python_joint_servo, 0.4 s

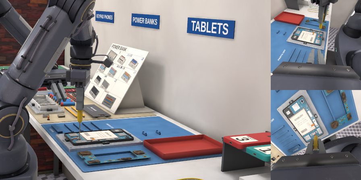R joints -12 29 41 107 -32 70 -87, 328 5 984, -1 1 -100, -42 -91 0, 15. L joints 8 2 -20 128 36 63 50, 315 187 973, 15 -77 -63, -98 -18 -1, 9. Torso joints 470. Base. Camera -86 -1355 1301, 40 90 -18, 92 -40 4
right.servo_j([-0.209, 0.506, 0.710, 1.875, -0.561, 1.228, -1.514])
right.gripper.move(0.015)
left.servo_j([0.141, 0.027, -0.342, 2.234, 0.628, 1.095, 0.879])
left.gripper.move(0.009)
torso.move(0.470)
base.move(0.000, 0.000, 0.000)

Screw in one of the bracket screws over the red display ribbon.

right.servo_j([-0.363, 0.460, 0.501, 1.882, -0.479, 1.168, -0.665])
right.gripper.move(0.000)
left.servo_j([0.140, 0.026, -0.342, 2.233, 0.628, 1.096, 0.881])
left.gripper.move(0.010)
